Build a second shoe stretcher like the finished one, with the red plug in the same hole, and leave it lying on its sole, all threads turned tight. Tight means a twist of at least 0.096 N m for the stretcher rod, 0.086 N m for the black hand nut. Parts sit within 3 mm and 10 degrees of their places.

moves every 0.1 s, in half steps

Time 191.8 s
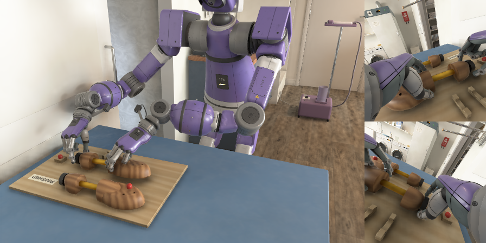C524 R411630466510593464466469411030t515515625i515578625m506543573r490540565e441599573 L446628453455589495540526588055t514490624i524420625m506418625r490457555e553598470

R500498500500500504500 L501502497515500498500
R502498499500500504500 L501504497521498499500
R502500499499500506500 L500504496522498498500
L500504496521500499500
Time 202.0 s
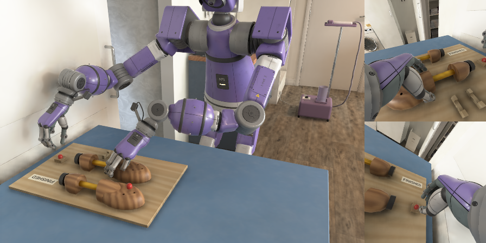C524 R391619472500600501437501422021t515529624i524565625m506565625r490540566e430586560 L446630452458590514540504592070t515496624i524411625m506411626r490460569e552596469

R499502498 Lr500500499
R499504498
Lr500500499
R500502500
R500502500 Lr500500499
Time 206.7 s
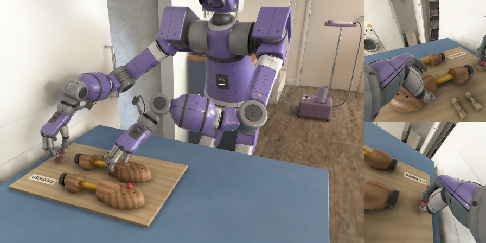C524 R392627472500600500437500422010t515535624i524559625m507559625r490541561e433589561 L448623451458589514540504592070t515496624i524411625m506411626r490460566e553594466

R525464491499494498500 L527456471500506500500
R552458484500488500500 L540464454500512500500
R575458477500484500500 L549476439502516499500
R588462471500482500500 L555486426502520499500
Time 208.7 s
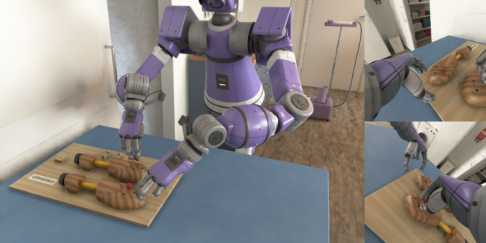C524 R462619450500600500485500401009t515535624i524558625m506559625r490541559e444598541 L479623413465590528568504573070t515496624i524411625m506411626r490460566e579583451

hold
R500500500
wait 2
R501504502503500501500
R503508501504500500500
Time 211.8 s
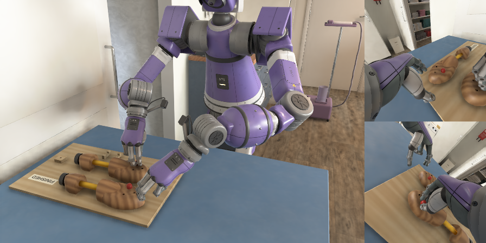C524 R463624450497600502485502401007t515536624i524557625m507558625r490543556e446599541 L479623413465590528568504573070t515496624i524411625m506411626r490460566e579583451

L499500498
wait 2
R498508501t503518493i498493497m499492496
R500502500t502512496i499495498m499494497
R499502498t501504499i500498499m500498499
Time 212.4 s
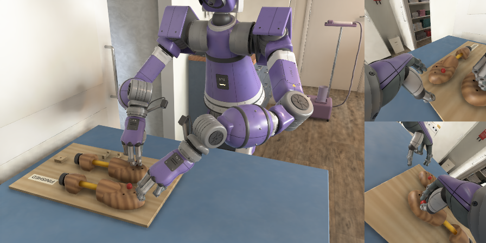C524 R463624450497600503485503401007t515536624i524557625m506558625r490543556e446599540 L479623413465590528568504573070t515496624i524411625m506411626r490460566e579583451

Rt500499500i501500500m501500500
Rt500499500i500501500m501501500
Rt500499500i499502500m500502500
Rt500498500i499503500m500503500
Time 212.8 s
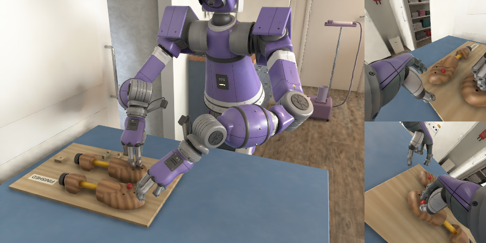C524 R463624450497600503485503401012t515533625i524559625m507560625r490543556e446599540 L479623413465590528568504573070t515496624i524411625m506411626r490460566e579583451

Rt500497500i500504500m500504500
Rt500497500i500504500
Ri500504500
hold
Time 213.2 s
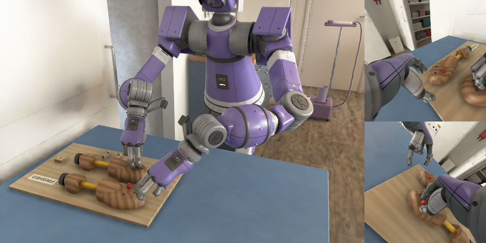C524 R463624450497600503485503401019t514530625i524563625m507564625r490543556e446599540 L479623413465590528568504573070t515496624i524411625m506411626r490460566e579583451

R500498500
R498490501498500497500
R497480499494500494500t501504500i500501501m499498500r500497510
R497480499497500495500i500498501m499496500
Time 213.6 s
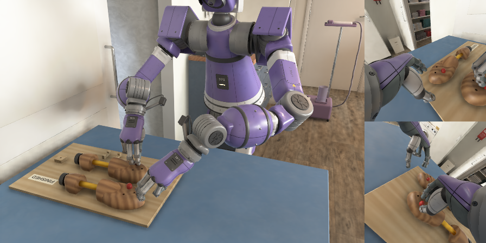C524 R463621450499600501485501401017t515531625i524564625m507563625r490541561e445599541 L479623413465590528568504573070t515496624i524411625m506411626r490460566e579583451

R500484500i500497501
Ri500499500m500500501
Rt500506498i500497499m500498499r500500499
Rt500501500i500497500m500499500r500500501
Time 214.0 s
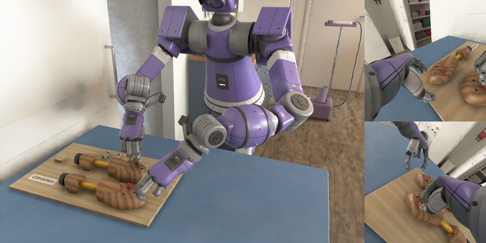C524 R463620450500600501485501401010t515536624i524561625m506560625r490540565e445598540 L479623413465590528568504573070t515496624i524411625m506411626r490460566e579583451

Rt500503499i500497499m500498499r500500499
Rt500499501i500499500m500499501r500500501
Rt500503500i500495500m500496500
Ri500497500m500496500
Rt500504500i500495500m500495500
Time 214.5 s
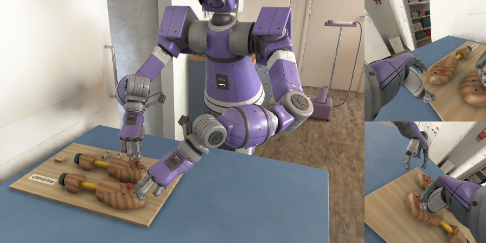C524 R463620450500600501485501401004t515538624i524556625m506556625r490540566e445598540 L479623413465590528568504573070t515496624i524411625m506411626r490460566e579583451

Rt500503500i500495500m500495500
Rt500503500m500495500
Rt499500500i500499500m500499500
R500504500t500505499i499497499m500498499r500500498
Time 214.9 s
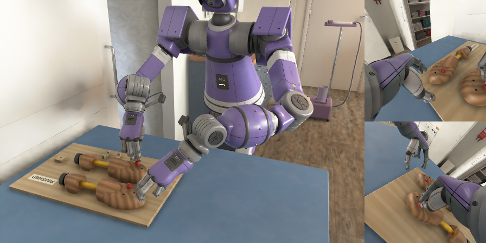C524 R463620450500600501485501401000t515541624i524552626m506551625r490540566e445598540 L479623413465590528568504573070t515496624i524411625m506411626r490460566e579583451

R500512500t500506499m500497499r500500497
R500516500t500506498m500497499r500500497
R500516500t500504499r500500497
R501520502t500505498i500497499r500500497
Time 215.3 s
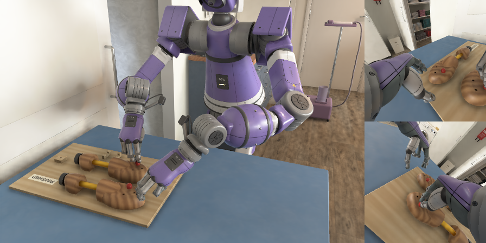C524 R462621450500600500485500401000t515542624i523551625m506549624r490540563e445599541 L479623413465590528568504573070t515496624i524411625m506411626r490460566e579583451

R501524502
R501526502r500501498
R504528502
R504528502502500499500r500501499
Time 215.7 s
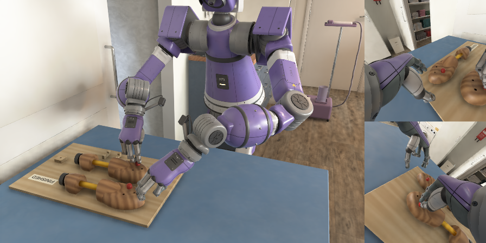C524 R462622450500600500485500401000t515541624i524550625m506548623r490541560e445599541 L479623413465590528568504573070t515496624i524411625m506411626r490460566e579583451

hold
R501522502
R501516502
R501508502t500504499i499499500m500502502
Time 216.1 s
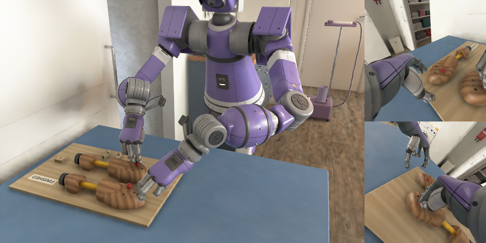C524 R463622450500600500485500401000t515541624i524551625m506548623r490541560e445599541 L479623413465590528568504573070t515496624i524411625m506411626r490460566e579583451

R501502502t500498500i500505500m500508502r500500502
R501498502t500490500i500511500m500514502r500499505
R500496500t500488501i501513501m500515502r500499506
R500498500t500490500i500509500m500513501
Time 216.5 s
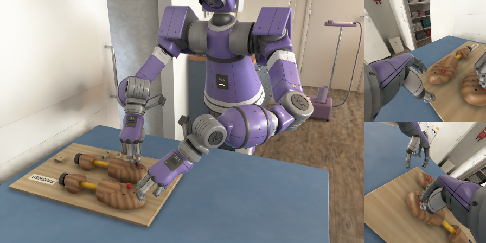C524 R463622450500600501485501401011t515534624i524560625m506560625r490540564e445599541 L479623413465590528568504573070t515496624i524411625m506411626r490460566e579583451

R500502500m500505500
R500508500
R500512500
R500510500
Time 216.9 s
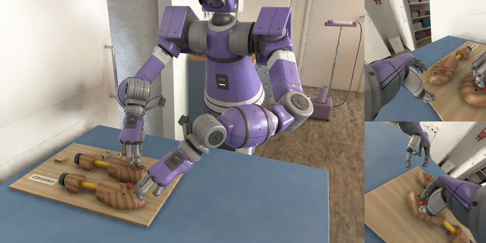C524 R463623450500600501485501401020t515529624i524564625m506565625r490540566e446599541 L479623413465590528568504573070t515496624i524411625m506411626r490460566e579583451

R500508500
R500506500
hold
hold
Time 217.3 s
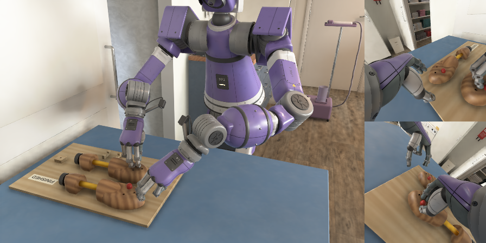C524 R463624450500600501485501401020t515529624i524564625m506565625r490540566e446600542 L479623413465590528568504573070t515496624i524411625m506411626r490460566e579583451

Rt500502500i500498500m500498500
Rt500504500i500496500m500496500
Rm500496500
Rt500503500i500496500m500496500
Rt499503500i500496500m500496500
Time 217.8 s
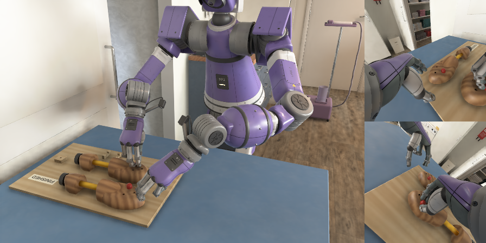C524 R463624450500600501485501401013t516533624i524560625m506561625r490540566e446600542 L479623413465590528568504573070t515496624i524411625m506411626r490460566e579583451

Ri500496500m500496500
Rt500498500i499500500m500496500
Rt500502500i499499500m500500499
Rt501506499i499497499m500499499r500500498
Rt500505499i500497499m500500499r500500497
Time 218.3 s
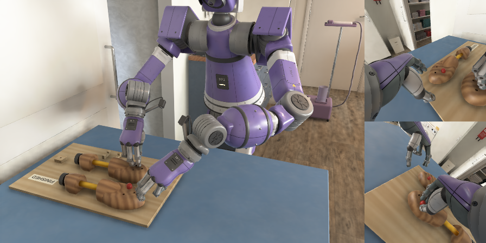C524 R463624450500600501485501401010t515533625i523559626m506558625r490540565e446600542 L479623413465590528568504573070t515496624i524411625m506411626r490460566e579583451

Rt500505499i500497499m500499500
R500500500m500498500r500500497
R500498500r500501498
R500496500r500501498
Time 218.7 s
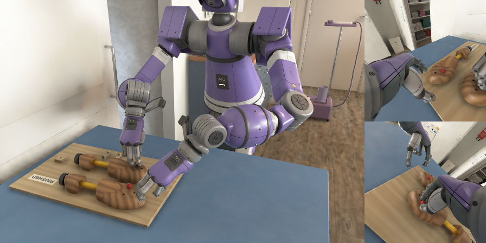C524 R463624450500600501485501401009t515534624i524558625m506558625r490541562e446600542 L479623413465590528568504573070t515496624i524411625m506411626r490460566e579583451

hold
hold
hold
R500492500t500503499
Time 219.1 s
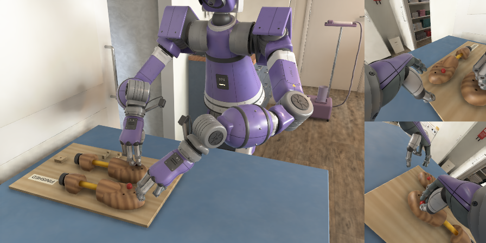C524 R463624450500600501485501401008t515535624i524558625m506558625r490541561e446600542 L479623413465590528568504573070t515496624i524411625m506411626r490460566e579583451

R500486500t500501500i500499500m500499500
R497476507496500500500t500498500i500502500m500501500
R496468517490500504500t500494500i500506500m500505500r500500502
R492458533483500506500t500489500i500511500m500511500r500499503
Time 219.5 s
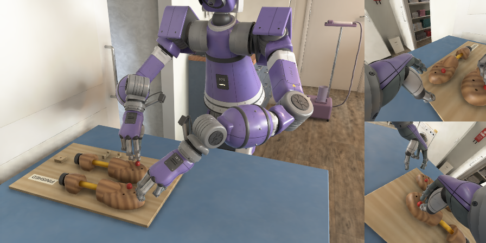C524 R462619451500600498485498401008t515535624i524558625m506558625r490541561e444599543 L479623413465589528568504573070t515496624i524411625m506411626r490460566e579583451

R486450546476500508500t500486500i500515500m500515500r500499504
R482446554472500508500t500488500i500512500m500512500
R484448554470500509500t500493500r500500502
R486456546474500507500
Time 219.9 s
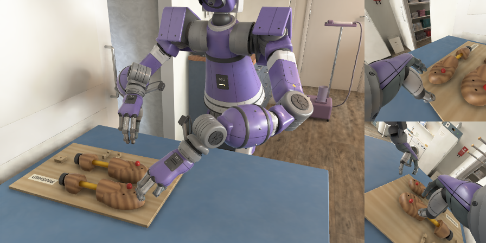C524 R459607461493597477486476404039t515520624i524573625m506573625r490540565e439598559 L479623413465589528568504573070t515496624i524411625m506411626r490460566e579583451

R491466534480500505500r500500501
R494482518e490486532
R499496506498500501500e493490511
Re498498501
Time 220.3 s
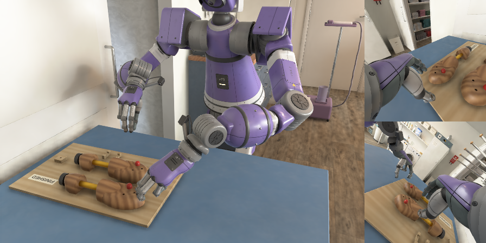C524 R457602466490594468487467407040t515519624i524574625m506574625r490540566e437595567 L479623413465590528568504573070t515496624i524411625m506411626r490460566e579583451

hold
hold
hold
hold
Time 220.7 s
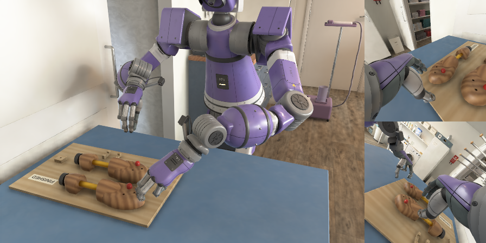C524 R457602466490594468487467407040t515519624i524574625m506574625r490540566e437595567 L479623413465590528568504573070t515496624i524411625m506411626r490460566e579583451

hold
hold
hold
hold
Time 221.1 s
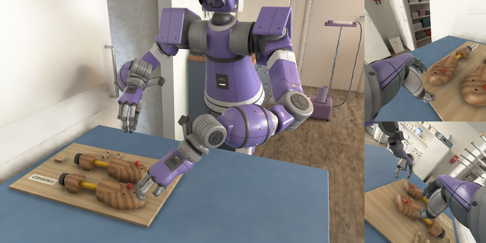C524 R457602466490594468487467407040t515519624i524574625m506574625r490540566e437595567 L479623413465590528568504573070t515496624i524411625m506411626r490460566e579583451

done
